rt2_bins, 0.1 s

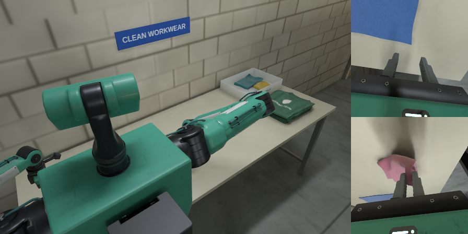R 387 -392 115, 0 47 -88, -100 -2 -1, 13. L 542 216 184, -1 0 -100, -100 0 1, 46. Base. Camera -358 76 1025, 69 -44 -58, -57 -82 -5

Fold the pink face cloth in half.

0 128 122 123 135 128 128 232 128 128 128 128 128 128 148 128 128 128
